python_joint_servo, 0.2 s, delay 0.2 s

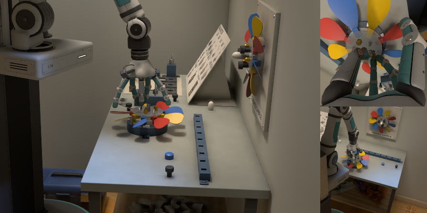R joints -16 17 135 1 25 -107, 425 106 96, 5 2 -100, -52 85 0, 9, tips 0 -11 146, 89 -29 145, 8 10 146, -8 11 146, -89 -29 145. Torso joints 633. Camera 1183 -1358 614, -40 86 -31, 90 43 3
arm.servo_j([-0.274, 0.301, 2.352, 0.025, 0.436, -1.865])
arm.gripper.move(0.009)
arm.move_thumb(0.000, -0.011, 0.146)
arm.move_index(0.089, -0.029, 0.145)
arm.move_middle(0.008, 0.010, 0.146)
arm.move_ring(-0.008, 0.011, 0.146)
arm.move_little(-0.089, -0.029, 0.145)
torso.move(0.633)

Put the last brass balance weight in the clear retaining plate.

arm.servo_j([-0.277, 0.312, 2.347, 0.008, 0.438, -1.848])
arm.gripper.move(0.000)
arm.move_thumb(0.000, 0.000, 0.139)
arm.move_index(0.090, -0.029, 0.145)
arm.move_middle(0.002, 0.003, 0.141)
arm.move_ring(-0.002, 0.003, 0.141)
